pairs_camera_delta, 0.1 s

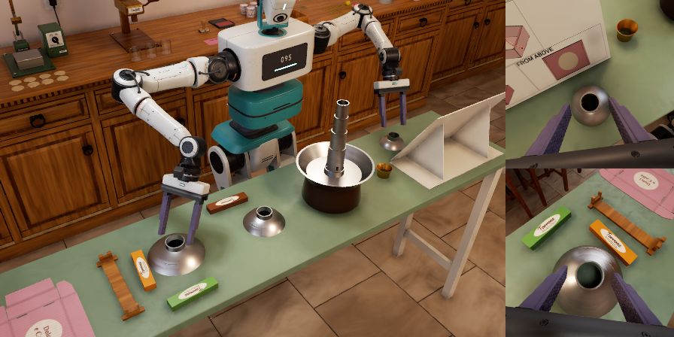R -220 191 1345, -21 97 13, -92 -24 31, 82. L 551 -178 1832, 10 98 15, -98 12 -17, 70. Base. Camera 1017, 0 -81 -59

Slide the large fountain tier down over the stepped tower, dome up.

R: position x=-4 y=+17 z=+2 rotation rx=-0.4 ry=+0.0 rz=-0.1 | L: position x=+0 y=+0 z=+0 | base forward=+0 left=+0 turn_left=+0.0
